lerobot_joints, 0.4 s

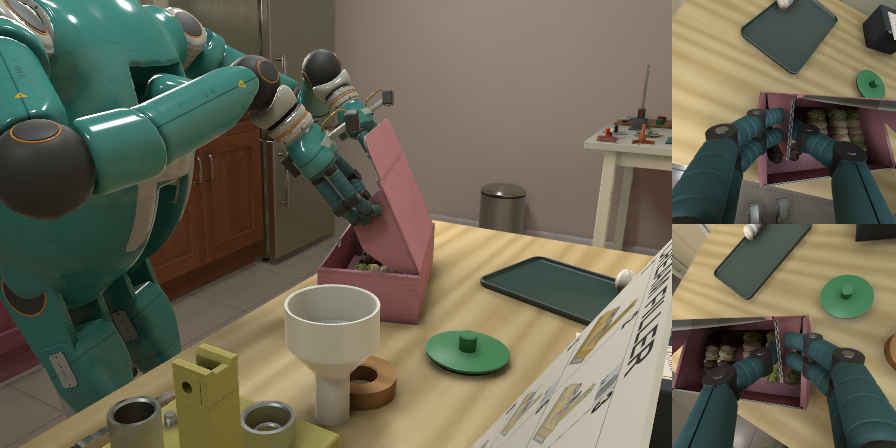R joints 56 55 -44 126 43 -77 161, 502 -125 167, 61 25 -75, 12 -97 -22, 0, tips 0 -8 145, 12 7 145, -12 8 146. L joints 52 48 -38 125 -141 84 -23, 502 118 167, 62 -23 -75, -9 -97 23, 0, tips 0 9 145, 12 -6 145, -12 -6 146. Torso joints 472. Base. Camera 651 -939 403, -22 93 -30, 97 23 0
{"right_j1.pos": 56.4, "right_j2.pos": 55.2, "right_j3.pos": -43.8, "right_j4.pos": 125.7, "right_j5.pos": 42.5, "right_j6.pos": -77.3, "right_j7.pos": 160.7, "right_grip.pos": 0, "right_thumb_x.pos": 0.0, "right_thumb_y.pos": -7.9, "right_thumb_z.pos": 145.1, "right_index_x.pos": 11.5, "right_index_y.pos": 7.1, "right_index_z.pos": 145.0, "right_middle_x.pos": -11.5, "right_middle_y.pos": 7.6, "right_middle_z.pos": 146.1, "left_j1.pos": 52.2, "left_j2.pos": 48.5, "left_j3.pos": -37.6, "left_j4.pos": 125.4, "left_j5.pos": -141.1, "left_j6.pos": 83.8, "left_j7.pos": -22.6, "left_grip.pos": 0, "left_thumb_x.pos": 0.0, "left_thumb_y.pos": 9.1, "left_thumb_z.pos": 145.1, "left_index_x.pos": 11.5, "left_index_y.pos": -6.0, "left_index_z.pos": 145.4, "left_middle_x.pos": -11.5, "left_middle_y.pos": -6.4, "left_middle_z.pos": 146.5, "t1.pos": 472.0, "forward.pos": 0.0, "left.pos": 0.0, "turn_left.pos": 0.0}

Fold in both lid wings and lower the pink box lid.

{"right_j1.pos": 36.8, "right_j2.pos": 54.4, "right_j3.pos": -38.6, "right_j4.pos": 131.9, "right_j5.pos": 25.9, "right_j6.pos": -63.1, "right_j7.pos": 151.8, "right_grip.pos": 0, "right_thumb_x.pos": 0.0, "right_thumb_y.pos": 5.2, "right_thumb_z.pos": 138.4, "right_index_x.pos": 11.5, "right_index_y.pos": -1.9, "right_index_z.pos": 142.1, "right_middle_x.pos": -11.5, "right_middle_y.pos": -3.6, "right_middle_z.pos": 141.5, "left_j1.pos": 37.0, "left_j2.pos": 52.7, "left_j3.pos": -39.0, "left_j4.pos": 131.7, "left_j5.pos": -155.8, "left_j6.pos": 64.6, "left_j7.pos": -27.4, "left_grip.pos": 0, "left_thumb_x.pos": 0.0, "left_thumb_y.pos": -4.2, "left_thumb_z.pos": 138.8, "left_index_x.pos": 11.5, "left_index_y.pos": 3.8, "left_index_z.pos": 141.9, "left_middle_x.pos": -11.5, "left_middle_y.pos": 4.6, "left_middle_z.pos": 141.4, "t1.pos": 471.0, "forward.pos": 0.1, "left.pos": 0.0, "turn_left.pos": 0.0}
